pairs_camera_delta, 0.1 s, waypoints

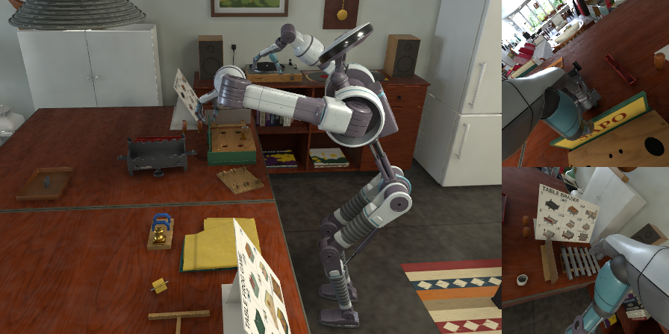R 92 -555 2470, -1 89 46, -83 -26 48, 119, tips 22 -30 142, 30 146 143, 6 147 144. L -218 -248 2176, -5 88 47, 99 0 11, 25, tips 21 -36 153, 33 -81 155, 9 -81 155. Base. Camera 1069, 1 -88 -47

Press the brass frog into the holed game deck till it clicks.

R: position x=+0 y=+0 z=-1 rotation rx=-0.2 ry=-0.5 rz=-0.6 thumb thumb_x=+0 thumb_y=+0 thumb_z=+0 index index_x=+0 index_y=+0 index_z=+0 middle middle_x=+0 middle_y=+0 middle_z=-1 | L: position x=-8 y=+4 z=-53 grip=+24 thumb thumb_x=+0 thumb_y=+14 thumb_z=+1 index index_x=+0 index_y=-14 index_z=+0 middle middle_x=+0 middle_y=-14 middle_z=+0 | base forward=+0 left=+0 turn_left=+0.0
